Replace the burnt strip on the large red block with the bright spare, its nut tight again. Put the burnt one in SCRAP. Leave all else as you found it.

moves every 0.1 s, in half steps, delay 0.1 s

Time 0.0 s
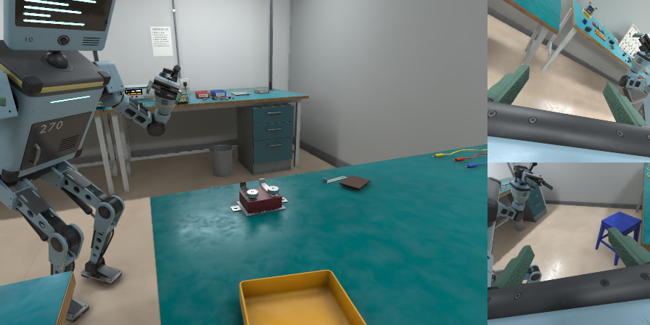C520 R344524439566523571574492433110e276580412 L414537558503532405411458483109e380583638

hold
B502501499
B507502497
B514505494
B521508490
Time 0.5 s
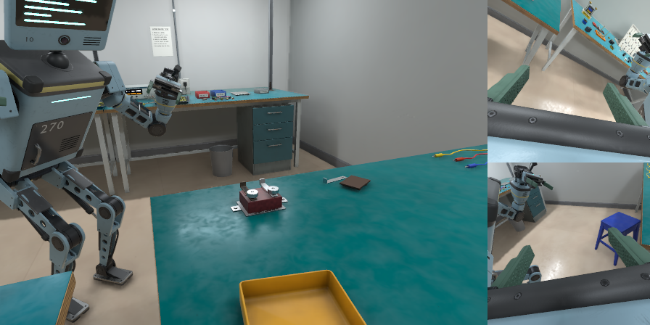C520 R345524438567523571574492433110e277580412 L416537557503532405411458483109e382583638

B527510487
B533512484
B539514482
B545516479
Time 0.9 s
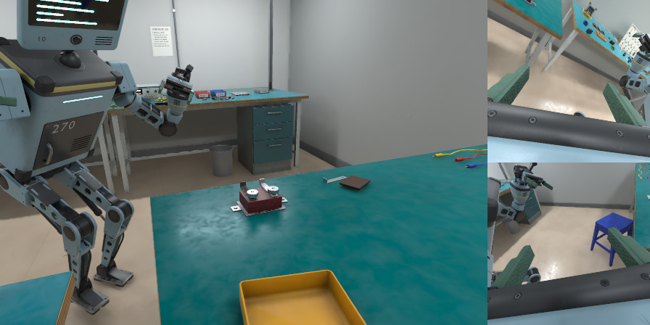C520 R355524436570523568571492430110e284580413 L430537552499532405410458487109e397583634

B550517476
B555519474
B558520473
B561521472
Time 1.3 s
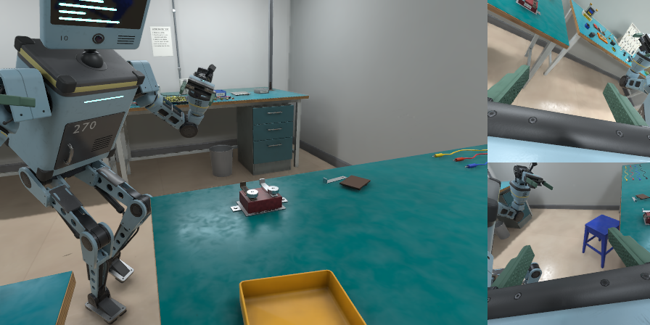C520 R371524432575523562565492425110e298580413 L454537542492532406409458494109e427583626

B564522470
B566522469
B566522469
B567523469
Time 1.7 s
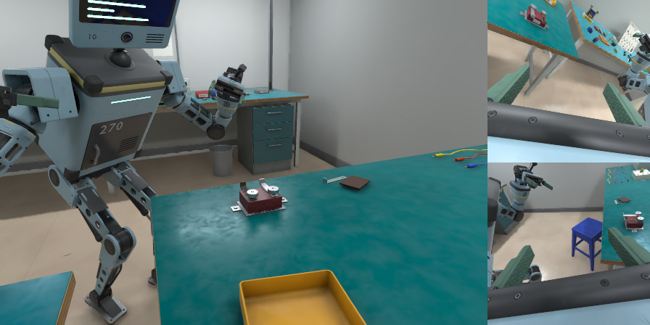C520 R391524424580523555558492419110e316580413 L484537526483532407409458502109e464583613

B567523468
B566522469
B564522470
B562521471
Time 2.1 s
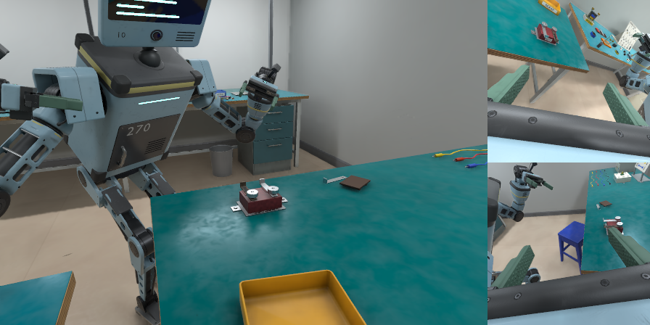C520 R410524415585523547550492414110e335580410 L513537507474532409410458511109e501583596

B558520472
B555519474
B550517477
B545516479
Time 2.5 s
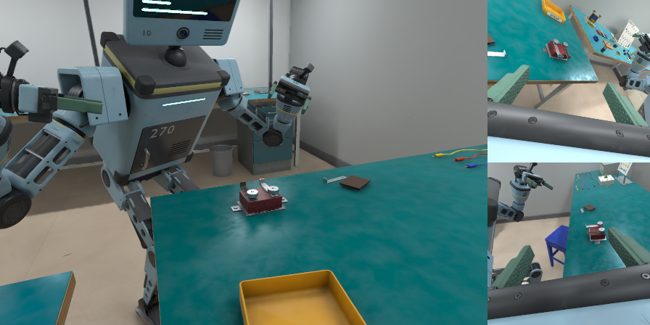C520 R426524405589523540543492410110e351580407 L536537488467532411411458518109e532583577

B540514481
B535512484
B528510487
B521508489
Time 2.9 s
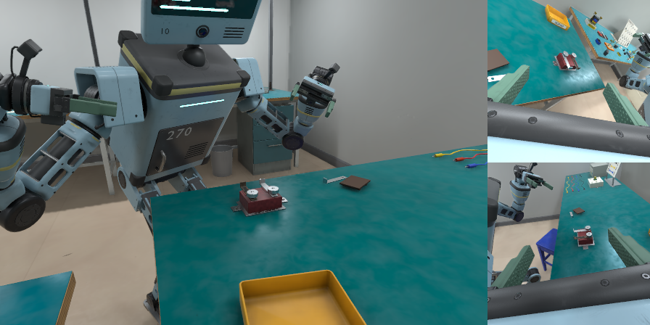C520 R436524397591523535538492408110e362580403 L551537474462532413412458523109e553583563

B515506493
B508503496
hold
hold
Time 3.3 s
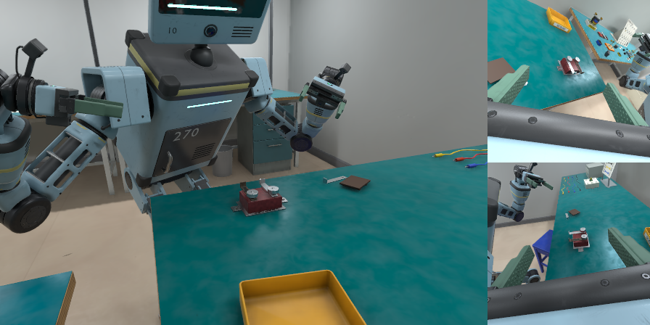C520 R440524395591523533536492407110e366580402 L556538470460532414413458525109e561583557

hold
hold
hold
hold
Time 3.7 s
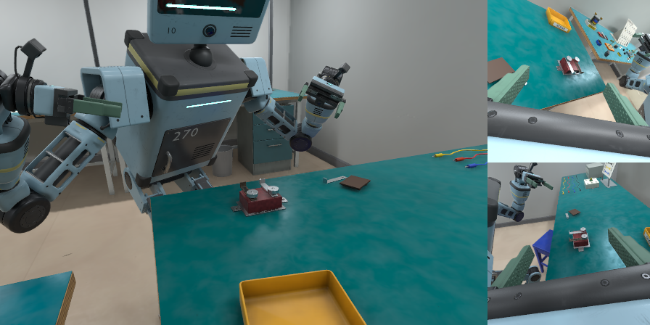C520 R439524395591523533536492407110e366580402 L555537470460532414413458525109e561583557

R519504493501502503460 L489508486504500495460
R542508486503504508460 L477518468509502489460
R564512476505508513460 L467528447516504483460
R580518469507512519460 L455536435520504481460
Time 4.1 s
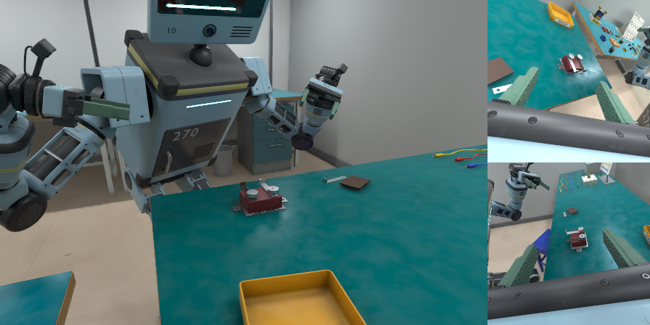C520 R445525393591526532535495406089e366578400 L552540465461539416411462524078e563582555

R592522463510516522460 L449536428523506478465e539468430
R593522461511520525463 L447534428525506474500e539466406
R584524461511522525500 L449530428525506474500
R570522466509522524500 L451524434523508478500
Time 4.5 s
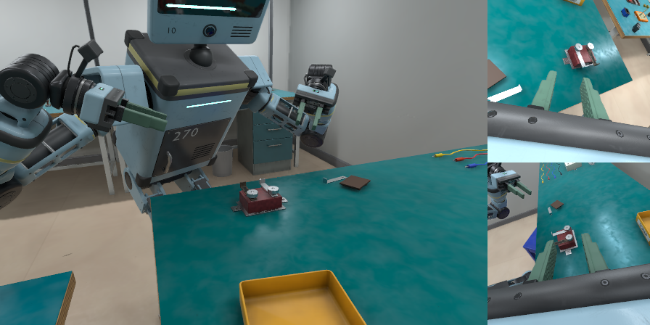C520 R465530385588540524523507403031e362562391 L540548450466559427406474522036e571575541

R551518475506520520500 L459518446522508481500
R528514478506518516500e491420487 L467514461518506484500
R518512480508516512500e518484484 L471510467515504487500
R519512482507516514500e540520474 L469510462515506487500
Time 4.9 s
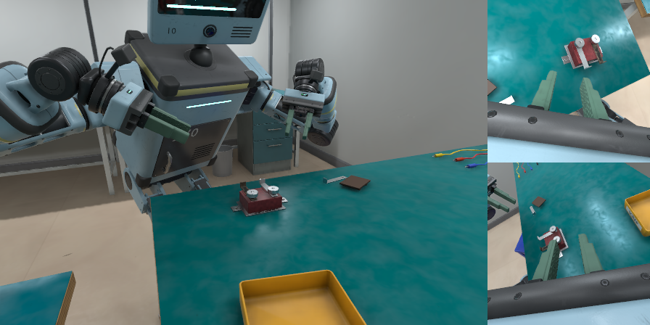C520 R474534380584552515508515402030e359539385 L532552439471574439405483525036e574567520

R519516482507520519500e546516472 L463514452521508483500e502446424
R513518482510526522500 L457518445525510479500e506420419
R500516485509528524500 L455516444527512479500e498410418
R491516487507528523500 L454516446526512481500e483418417
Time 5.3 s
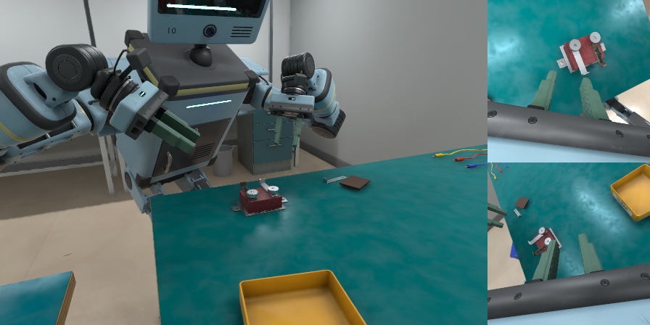C520 R478537376578563506490522403030e368542379 L523556428479586454405492529036e574556504

R481514489508528521500 L455516449526512481500e469424418
R473514492508528521500 L456518451528512482500e462424421
R466512493506530520500 L456522451530514483500e454424424
R462510496504530520500 L458524452528514482500e442436425
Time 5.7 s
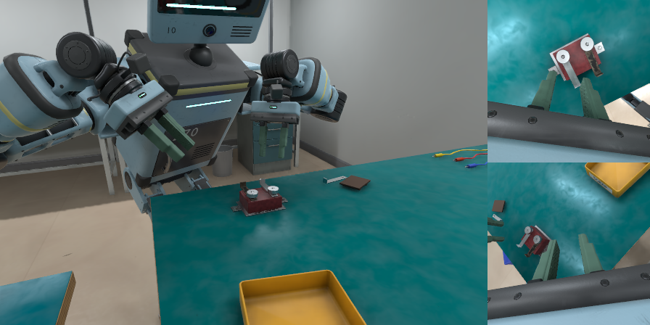C520 R473541374566575494466523409030e371540377 L513560417488596475407498537036e568538486

R458506496504530520500 L459524455527512484500e433444430
R455504497502532519500 L464524459526512487500e430460437
R453502498503532517500e484474506 L471522467519510491500e442476454
R452502500501532516500 L481516480512518492500e459476470
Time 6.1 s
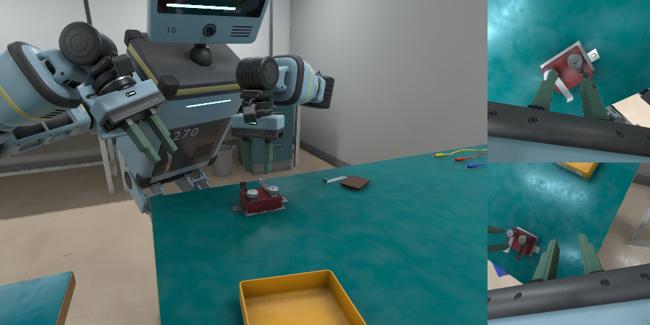C520 R464542373552584482442519421030e369536377 L505566407498600496411500546036e553526471

R453498498501532516500 L492506490506552496500e483480490
R454496499500532515500 L497500497503584499500e495486498
R458494496500532515500 L500502500502596501500
R462492496498534514500 L500500500502598501500
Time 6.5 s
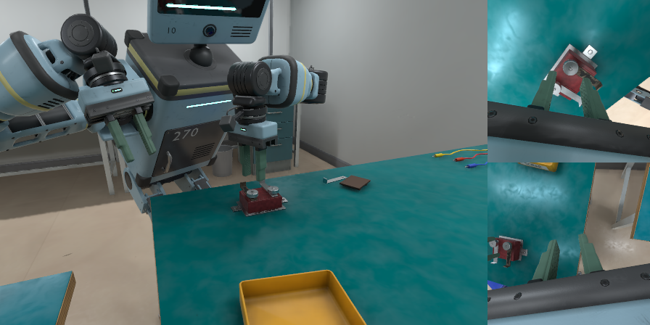C520 R453541373536589471422512438030e367532378 L503567405500600500441500580036e548522467

R469492495496532514500e526494486 L502500501502598501500
R477490494496528514500e522488486 L500500500503598499500
R483490494498522510500e518484490 L500500500503598499500
R491494496498516505500e511486494 L500500500502598501500
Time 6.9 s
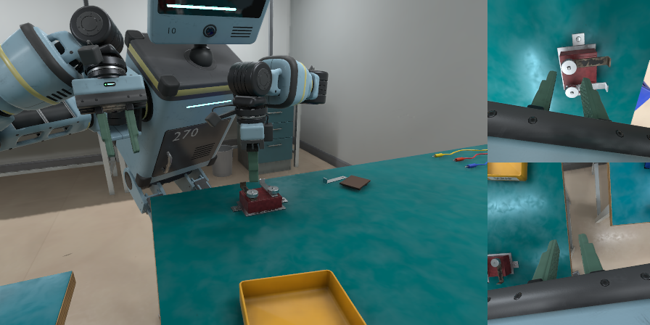C520 R447539371520591463410502457030e372530376 L503567405500600500511500599036e548522467

R496498498498508504500e508490497 L500500500502596501500
L500500500503598499500
L500500500503598499500
L500500500503598499500
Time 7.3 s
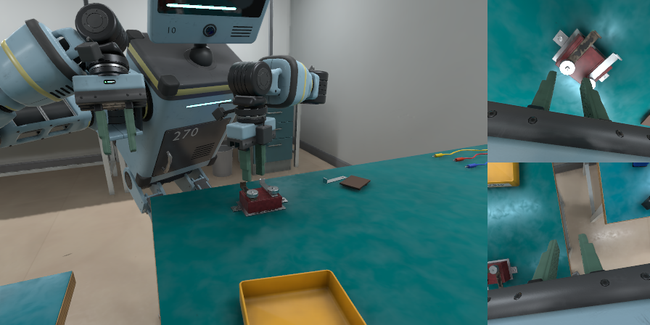C520 R446539371516591461407500463030e373528375 L503567405500600500575500566036e548522467

L500500500502598501500
L500500500502598501500
L500500500503598499500
L500500500503586499500
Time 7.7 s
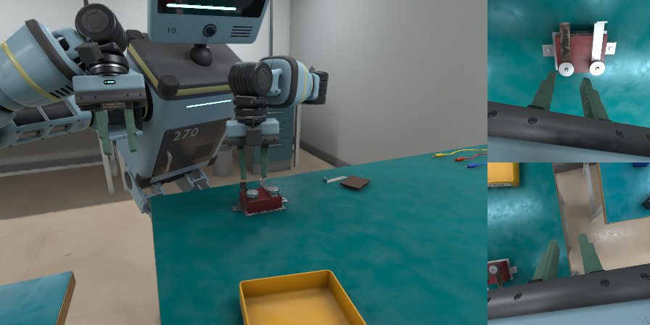C520 R446539371516591461407500462030e373528375 L503567405500600500600500497036e548523467

L500500500501548498500
L500500500500514500500
hold
hold
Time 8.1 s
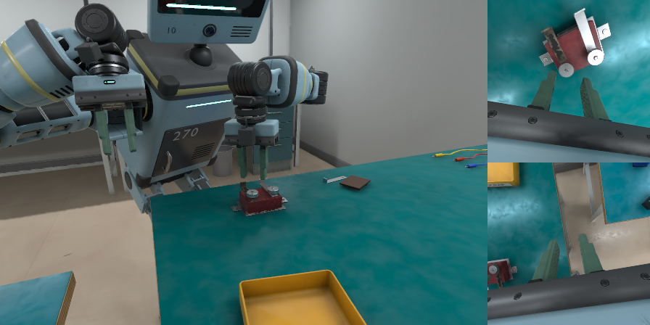C520 R446539371516591461407500462030e373528375 L503567405500600500594500467036e548523467

L498510499500506500500
L497522501501514503500
L496534500501520503500
L496540498501522503500
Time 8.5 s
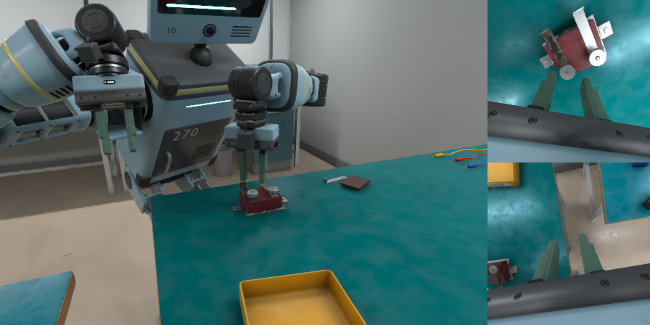C520 R446539371516591461407500462030e373528375 L503570406499600500592501460036e548524467

L496538498501516503500
L499532502
L500516500500502500500
L500504500
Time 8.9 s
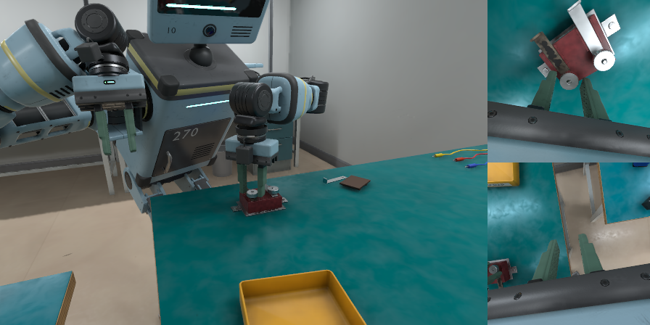C520 R446539371516591461407500462030e373528375 L502578406498600501588503452036e548529467

L500500500
L500500500500500500480
hold
hold
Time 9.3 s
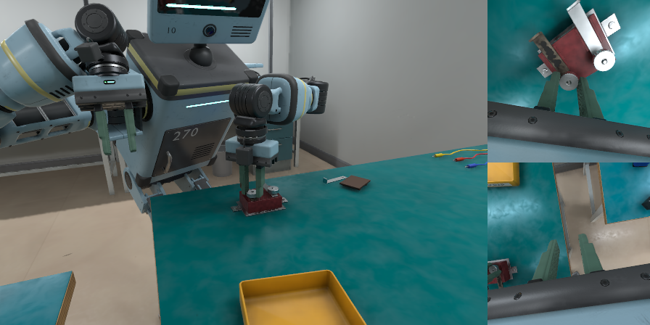C520 R446539371516591461407500462030e373528375 L502578405498600501587502451025e548529467

hold
L500500500500492500500
L500500500500454500500
L500500500500412500500
L499500502500394500500
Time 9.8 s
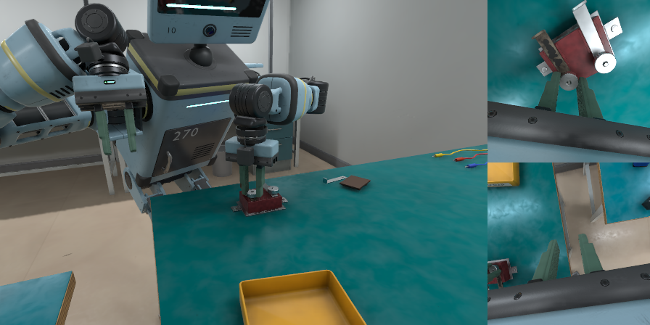C520 R446539371516591461407500462030e373528375 L502578405498600501594502465025e548529467

L499500502500390500500
L499500502500390500500
L499500502500390500500
L499500502500390500500
